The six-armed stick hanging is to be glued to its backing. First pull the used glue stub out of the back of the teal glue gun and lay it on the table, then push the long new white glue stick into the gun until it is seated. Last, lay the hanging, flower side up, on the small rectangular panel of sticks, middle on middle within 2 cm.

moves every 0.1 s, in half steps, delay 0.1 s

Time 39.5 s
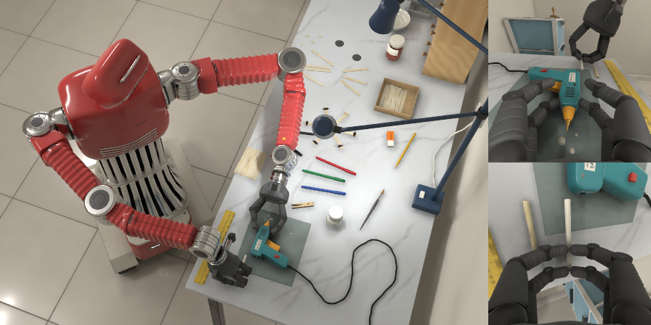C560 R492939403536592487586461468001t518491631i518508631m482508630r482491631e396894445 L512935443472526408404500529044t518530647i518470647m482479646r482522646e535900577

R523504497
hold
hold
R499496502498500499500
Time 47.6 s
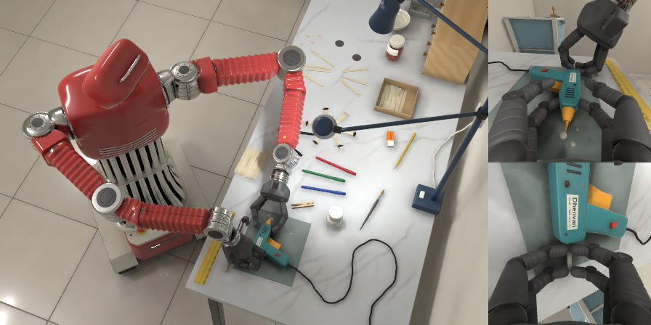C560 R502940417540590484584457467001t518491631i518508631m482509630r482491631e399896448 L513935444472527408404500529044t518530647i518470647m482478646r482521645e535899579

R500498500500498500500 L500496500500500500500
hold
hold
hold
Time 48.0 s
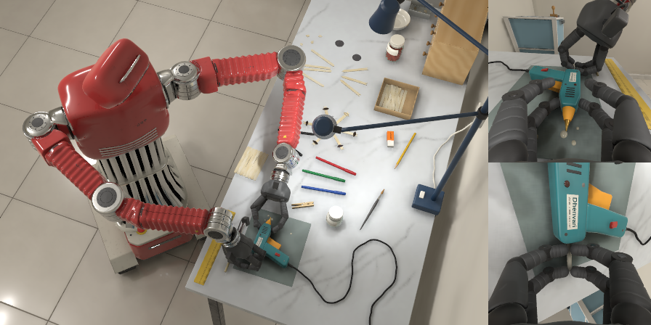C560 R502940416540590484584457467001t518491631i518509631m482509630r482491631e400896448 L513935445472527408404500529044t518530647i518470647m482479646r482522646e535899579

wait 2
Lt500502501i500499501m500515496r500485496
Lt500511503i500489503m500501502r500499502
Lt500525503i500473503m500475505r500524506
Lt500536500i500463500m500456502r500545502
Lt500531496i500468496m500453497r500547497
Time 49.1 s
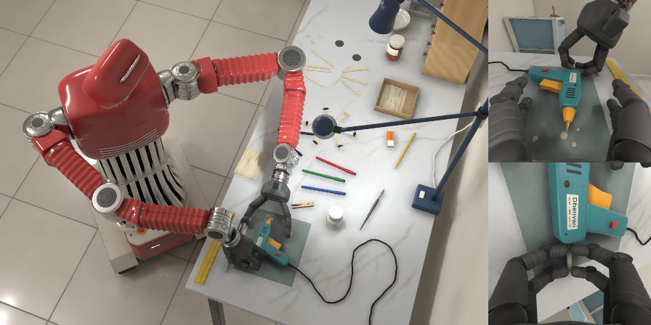C560 R502940417540590484584457468001t518491631i518509631m482509630r482491631e400896448 L513935444472527408404500529126t518573647i518427647m482428647r482573647e535899578

hold
R499496497500498500500 L505490518t500498500i500501500m500501500r500499500
R496498494 L511480535t500493500i500505500m500504500r500495500
R495496491 L518462552t500490500i500508500m500508500r500492500
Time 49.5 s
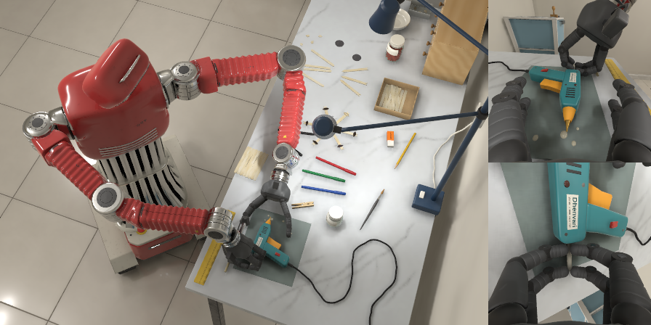C560 R502940416541590485584457468001t518491631i518508631m482509630r482491631e400896448 L514934447472527408404500529126t518572647i518426647m482427647r482573647e534899582

R495496491 L523450561t500489500i500510500m500509500r500491500
L529454568509498500500t500491500i500510500m500510500r500490500
Re498500499 L531464573519496497500t500494500i500510499m500510500r500490500e473498565
R498498499 L535480575528494497500t500496500i500510499m500511500r500489500
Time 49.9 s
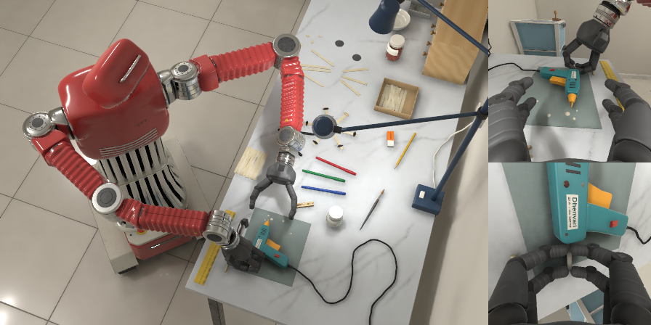C560 R501940415540590485584457468001t518491631i518508631m482509630r482491631e400896448 L519926460473531409404499528104t518559647i518439647m482439647r482561647e529900597

L540490577536492498500t500496500i500510500m500511500r500489500
L541492575537490497500t500494500i500510500m500511500r500489500
L542494578537490497500t500493500i500511497m500511496r500489496
L542492578538490497500t500492500i500511493m500511492r500489492
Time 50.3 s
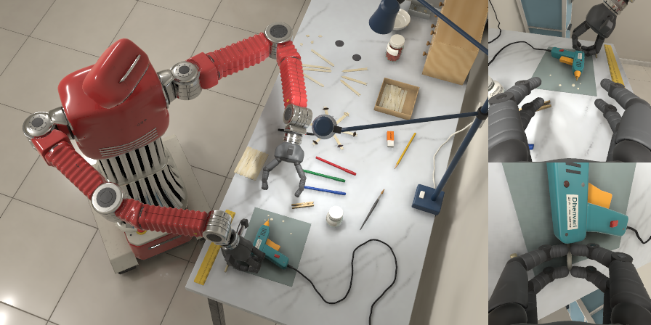C560 R501940415541590485584457468001t518491631i518508631m482509630r482491631e399896448 L527924474479550416403496522088t518554647i518450647m482451647r482549647e525898604

L542492578539490496500t500492499i500511489m500511488r500489488
Rt500518486m500473479r500530471 L538494576538490497500t500492495i500510487m500510488r500490488
L540494577538490497500t500492492i500510491m500509492r500491492
L540494577538492497500t500491489i500510495m500509496r500491496
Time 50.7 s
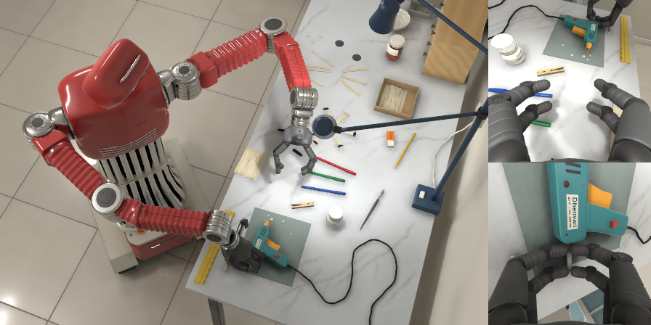C560 R501940415541590485584457468001t518491631i518508631m482509630r482491631e399896448 L536924491486571431401493513061t518543645i518466635m482467635r482533635e522897609

L540496577538492497500t500491489i500510499m500509499r500490499
L541496575538492497500t500490492i500510499m500510499r500490499e505502494
L539496574537492495500t500492496i500505500m500505500r500495500
L539494574539492496500t500493499i500505500m500505500r500495500
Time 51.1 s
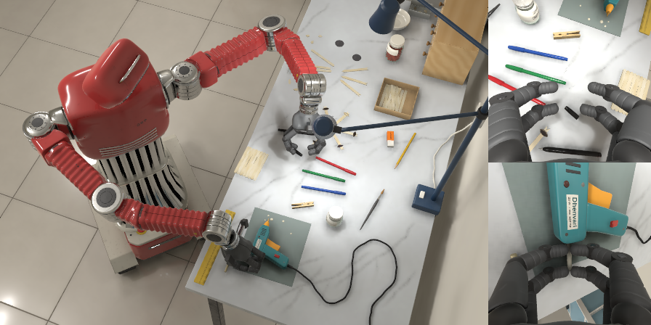C560 R501940415541590485584457468001t518491631i518508631m482509631r482491631e399896448 L545924508492587452400493504037t518531632i518478631m482478631r482522631e522896610

L539496574538490497500t500495500m500504500
L540496573538490497500t500494500i500503500r500497500
L539498574538492497500t500494500
L538502572534494498500t500495500
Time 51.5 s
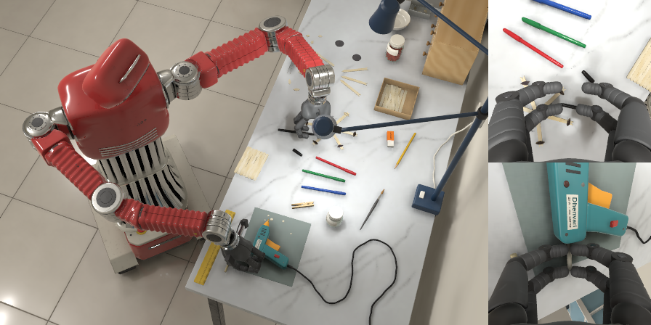C560 R501940415541590485584457468001t518491631i518508631m482509631r482491631e399896448 L554924525498597477400496494024t518523631i518483631m482483631r482517631e523895608

L540506573532494497500t500500499i500502499m500502499r500498499
L540514577522496499500t500497498i500508497m500507497r500492497
L538522576t500498500i500499500m500499500r500501500
L534524570i500498501m500498501r500502501
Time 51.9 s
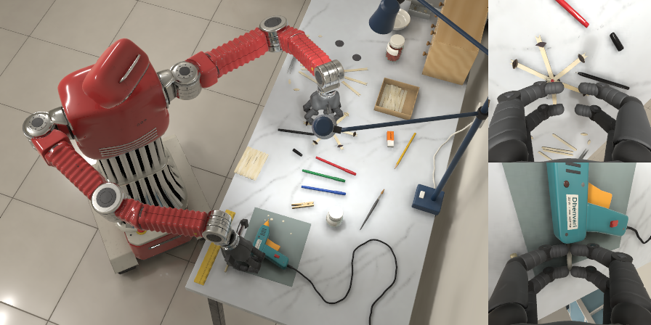C560 R501940415541590485584457468001t518491631i518508631m482509631r482491631e399896448 L564926543499600499401499489015t518518629i518487629m482487629r482513629e521894610

L528520556
L518510534501500498500
hold
hold
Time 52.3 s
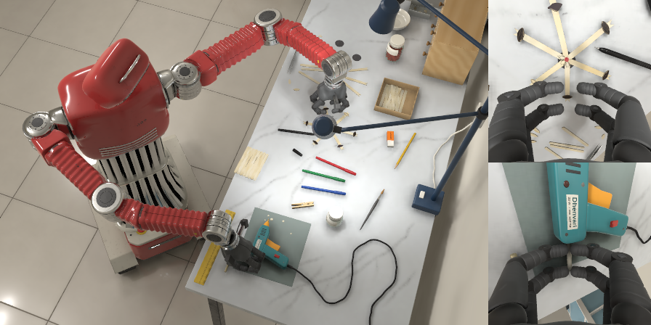C560 R501940415541590485584457468001t518491631i518508631m482509631r482491631e399896448 L569930553499600499401499489017t518517630i518484630m482484630r482516630e518893614

L498498499
hold
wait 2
L500500500
hold
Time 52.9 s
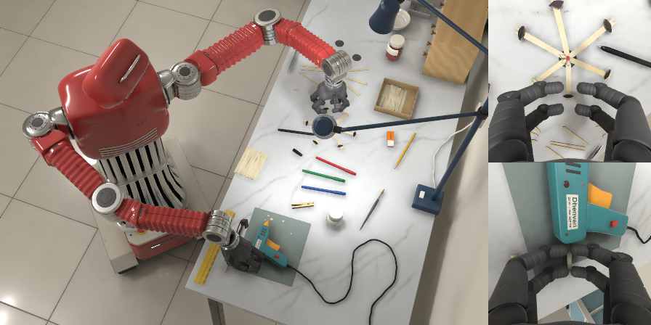C560 R501940415541590485584457468001t518491631i518508631m482509631r482491631e399896448 L569930553500600500401500489017t518517630i518484630m482484630r482516630e518893614

hold
hold
Rt500511492i500481487m500482489r500521484 L499520502500498500500
Rt500502499i500496499m500496499r500504498 L501540503500496500500
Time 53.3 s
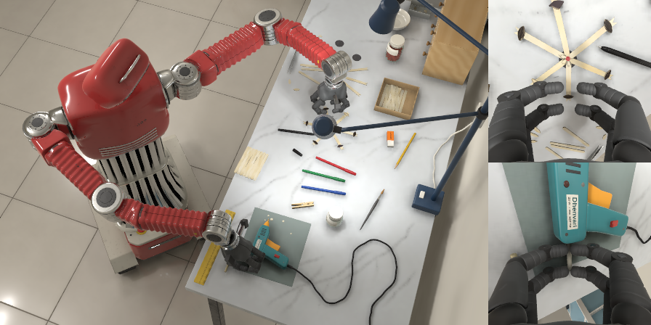C560 R501940415541590485584457468001t518491631i518508631m482509631r482491631e399896448 L569931553500600500401500489017t518517630i518484630m482484630r482516630e518893614

Rt500499500i500500501m500500501r500500501 L502544505500494500500
Ri500501500m500501500r500499500 L501534503
Rt500498500i500502500 L501524503
R499494502m500502500r500498500 L499518502
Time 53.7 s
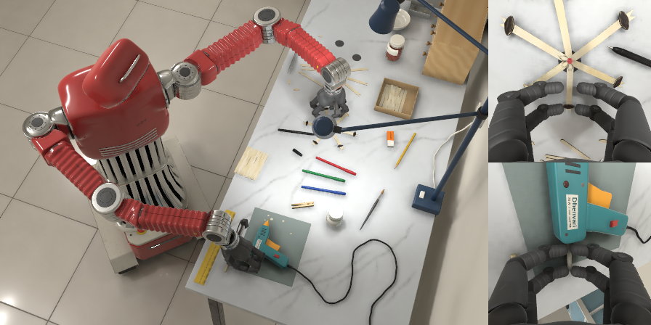C560 R501940415541590485584457468002t518491631i518509631m482509631r482491631e399896448 L569940553500600500401500486017t518517630i518484630m482484630r482516630e517893616

R491480505t500496500i500505500m500505500r500495500 L499516502
R483462508t500494500i500507500m500507500r500494500 L499514502
R474444508i500505499r500495499
R471432511 L499500502
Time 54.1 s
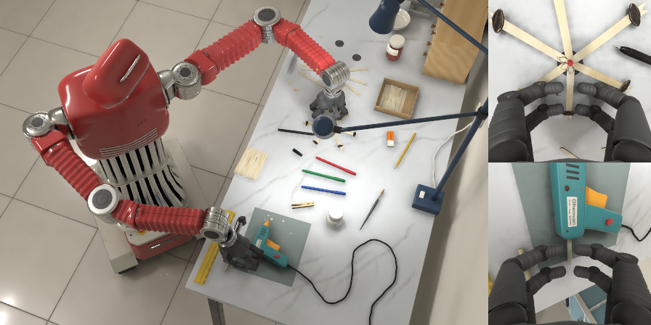C560 R499935416541590485584457468013t518485631i518514631m482514631r482486631e397895446 L569943554500600500401500486017t518517630i518484630m482484630r482516630e517892616

R466422513
R464418517
R469430515
R477446512
